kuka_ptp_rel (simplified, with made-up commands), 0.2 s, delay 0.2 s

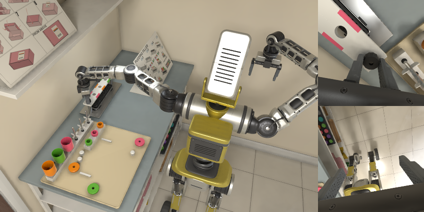R joints 144 40 -112 102 -48 98 -124, 365 -171 415, 0 0 -100, 0 -100 0, 110. L joints 83 57 100 48 -91 -84 -161, 137 764 123, 0 0 -100, -82 -57 0, 30. Torso joints 428. Base. Camera -845 -34 1250, 68 23 -70, 34 -94 2

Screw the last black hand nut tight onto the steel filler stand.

R: PTP_REL {A1 0.03, A2 0.14, A3 -0.01, A4 0.11, A5 -0.02, A6 -0.01, A7 -0.01}
L: PTP_REL {A1 0.05, A2 -0.09, A3 -0.09, A4 0.09, A5 0.13, A6 -0.08, A7 0.80}
L: GRIP(42.0)
